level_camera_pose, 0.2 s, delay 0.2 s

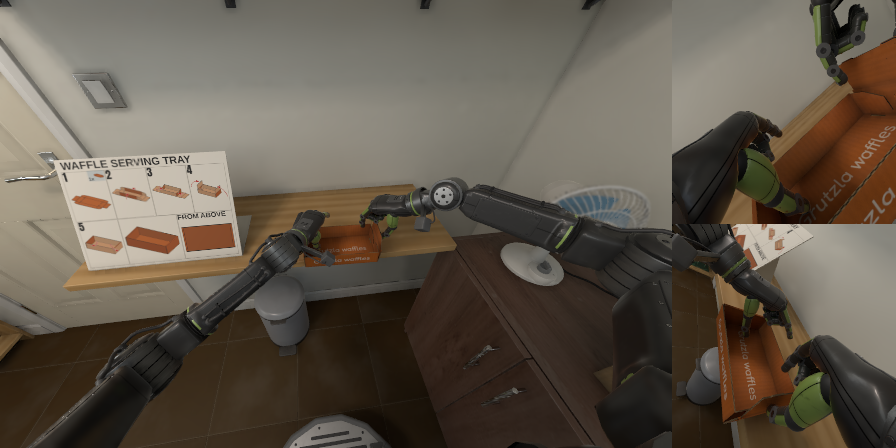R 105 436 461, -21 97 13, -84 -25 48, 30, tips 14 16 124, 15 78 126, 6 44 74, -10 40 66, -21 39 59. L -41 480 501, 20 82 53, -26 57 -78, 62, tips 15 5 124, 15 -99 125, 6 -44 75, -10 -40 66, -21 -39 59. Base. Head -7 42. Camera 526, 0 67 74, 100 0 0
R526609365479597513416475548030t500500500i500500500m500500500r500500500l500500500 L490620375520582553474557422062t500500500i500500500m500500500r500500500l500500500 B500500500 E500500

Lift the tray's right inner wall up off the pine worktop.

R516612365483598510415481549029t502501500 L490623375520582553474557422076t504515495
